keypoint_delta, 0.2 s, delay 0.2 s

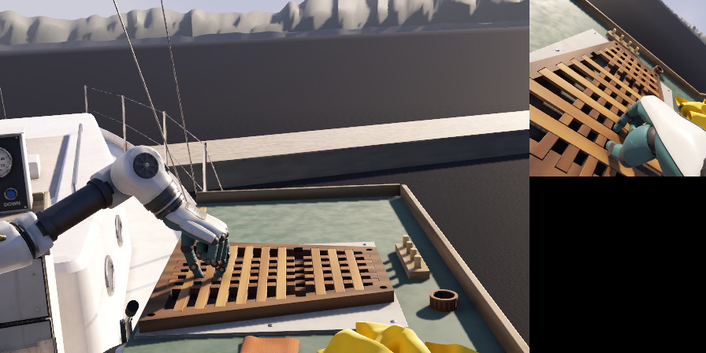R -119 415 1126, -2 100 6, 100 2 -2, 8, tips 16 32 124, 16 64 125, 6 45 64, -10 43 56, -22 41 51. Base. Camera 448, -1 21 98, 100 5 0

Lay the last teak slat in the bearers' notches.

R494461519498499500507499495t499497500i499500500m500498504r500499504l500499504 B500500500
